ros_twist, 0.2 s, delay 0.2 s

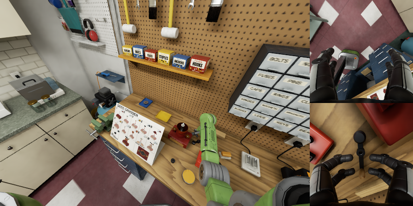R 530 -381 34, 2 -12 -99, 98 21 0, 33, tips 19 -25 130, 18 25 130, -18 23 130, -18 -23 130. L 180 668 251, 0 0 -100, 99 15 0, 126, tips 18 74 147, 18 -74 147, -18 -74 147, -18 74 147. Base. Head -2 42. Camera 117 -2 798, 75 -3 -66, -4 -100 0

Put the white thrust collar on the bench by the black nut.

right_twist: {linear: {x: 0.019, y: 0.116, z: 0.210}, angular: {x: 0.09, y: -0.04, z: -1.00}}
right_gripper: {position: 0.034}
right_thumb: {thumb_x: 0.000, thumb_y: 0.000, thumb_z: 0.000}
right_index: {index_x: 0.000, index_y: 0.000, index_z: 0.000}
right_middle: {middle_x: 0.000, middle_y: 0.000, middle_z: 0.000}
right_ring: {ring_x: 0.000, ring_y: 0.000, ring_z: 0.000}
left_twist: {linear: {x: 0.000, y: 0.000, z: 0.000}, angular: {x: 0.00, y: 0.00, z: 0.00}}
left_gripper: {position: 0.126}
left_thumb: {thumb_x: 0.000, thumb_y: 0.000, thumb_z: 0.000}
left_index: {index_x: 0.000, index_y: 0.000, index_z: 0.000}
left_middle: {middle_x: 0.000, middle_y: 0.000, middle_z: 0.000}
left_ring: {ring_x: 0.000, ring_y: 0.000, ring_z: 0.000}
cmd_vel: {linear: {x: 0.000, y: 0.000}, angular: {z: 0.00}}
head: {pan: 0.00, tilt: 0.00}
